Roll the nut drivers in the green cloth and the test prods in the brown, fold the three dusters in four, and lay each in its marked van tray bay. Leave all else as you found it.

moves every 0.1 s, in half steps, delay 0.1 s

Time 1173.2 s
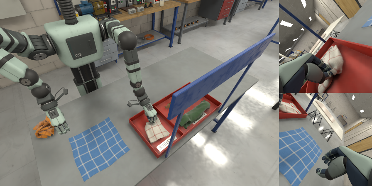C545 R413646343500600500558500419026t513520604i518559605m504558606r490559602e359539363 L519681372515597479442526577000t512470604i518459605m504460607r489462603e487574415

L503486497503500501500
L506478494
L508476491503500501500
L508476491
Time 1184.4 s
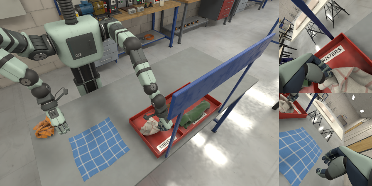C545 R413646343500600500558500419026t513520604i518559605m504558606r490559602e359539363 L532674356479597516421474556000t512470604i518459605m504460607r489462603e492581417

hold
hold
L499498503
hold
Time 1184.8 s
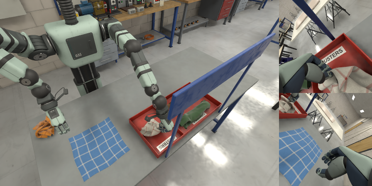C545 R413646343500600500558500419026t513520604i518559605m504558606r490559602e359539363 L533675355478597515421474556000t512470604i518459605m504460607r489462603e492585417

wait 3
L499498504
hold
L500496506
hold
L499498504
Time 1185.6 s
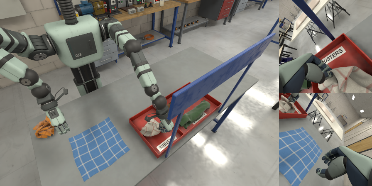C545 R413646343500600500558500419026t513520604i518559605m504558606r490559602e359539363 L533675355478597515421474556000t512470604i518459605m504460607r489462603e492585417

hold
L499500504500496500500
L499500504500488500500
L501500504499484498500
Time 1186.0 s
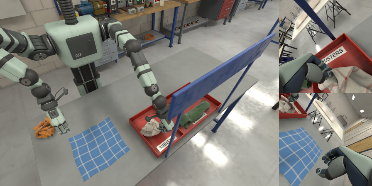C545 R413646343500600500558500419026t513520604i518559605m504558606r490559602e359539363 L533675355478597514419474552000t512470604i518459605m504460607r489462603e492585417

L502500506499482498500
L504500505499482498500
L504502505499484498500
L502502506499484498500
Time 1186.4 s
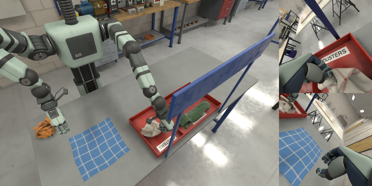C545 R413646343500600500558500419026t513520604i518559605m504558606r490559602e359539363 L534675355478597511413475543000t512470604i518459605m504460607r489462603e491586416

L502502506499482498500
L501500504500482500500
L501500504500484500500
L502500506499484498500
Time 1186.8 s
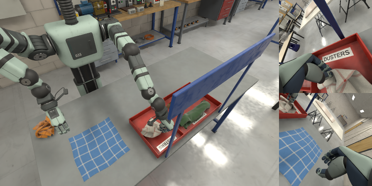C545 R413646343500600500558500419026t513520604i518559605m504558606r490559602e359539363 L535676355477597508408476531000t512470604i518459605m504460607r489462603e490589416

L502502508499484498500
L502502508499482498500
L502502506499482498500
L502500506501486497500
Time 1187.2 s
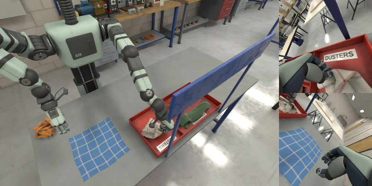C545 R413646343500600500558500419026t513520604i518559605m504558606r490559602e359539363 L536677356478597504404477518000t512470604i518459605m504460607r489462603e488593415

hold
hold
hold
L499498504498500501500
L499498504498502501500
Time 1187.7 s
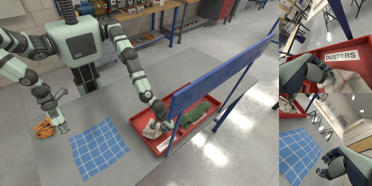C545 R413646343500600500558500419026t513520604i518559605m504558606r490559602e359539363 L536677356478597504404478515000t512470604i518459605m504460607r489462603e487595415

L499498504500508500500
L497498503500516500500
L499500503498520501500
L499500503498522501500
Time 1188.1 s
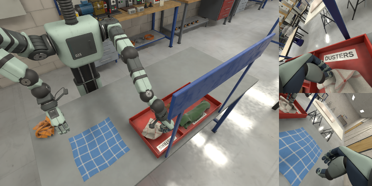C545 R413646343500600500558500419026t513520604i518559605m504558606r490559602e359539363 L536677355478597506405478523000t512470604i518459605m504460607r489462603e488593415

L499500503498522501500
L499500503498520501500
L499500503498520501500
L499500503500520500500
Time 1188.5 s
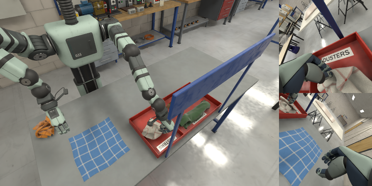C545 R413646343500600500558500419026t513520604i518559605m504558606r490559602e359539363 L536678355479597508411477539000t512470604i518459605m504460607r489462603e490590416

L499500504500512500500
L499498504
hold
hold
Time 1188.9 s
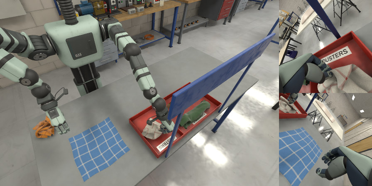C545 R413646343500600500558500419026t513520604i518559605m504558606r490559602e359539363 L536678355480597510413477544000t512470604i518459605m504460607r489462603e491589417

Lt504472487
Lt503481492i499508496m500504496r499495500
Lt501498498i500493500m499491498r499487501
Lt501510500i500483500m499484499r500481500
Lt500513501i499484501r500487500
Lt500513501i500486500m500487500r501493499
